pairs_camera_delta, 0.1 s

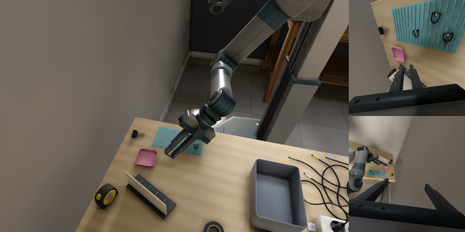R 41 -555 937, -59 79 -16, -81 -57 14, 128. L -13 134 794, -64 68 35, 76 53 37, 20. Camera 739, -1 -69 -72

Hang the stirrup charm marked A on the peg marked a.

R: position x=+0 y=+0 z=+0 rotation rx=+0.0 ry=+0.0 rz=+0.1 | L: position x=+5 y=+30 z=-25 rotation rx=-14.9 ry=+9.7 rz=+0.7 grip=-1
